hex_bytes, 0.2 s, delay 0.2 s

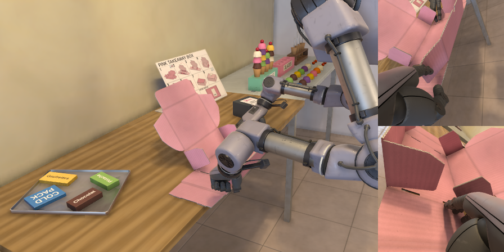R 233 600 1318, -2 100 1, -88 -1 -47, 96, tips 17 -26 117, 28 125 114, 5 132 118, -18 122 115, -42 112 96. L 86 573 845, 0 100 -6, 14 -6 -99, 0, tips 33 -78 96, 30 -139 101, 5 -40 64, -11 -37 59, -27 -36 55. Base. Camera 1387, -2 37 93, 100 6 0

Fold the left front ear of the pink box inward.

8008008008008008000008008008008008008008008008008008008008008008007966A87E18407F79A6FFF8008008007F97E87EA800800800800800800800800800800800800
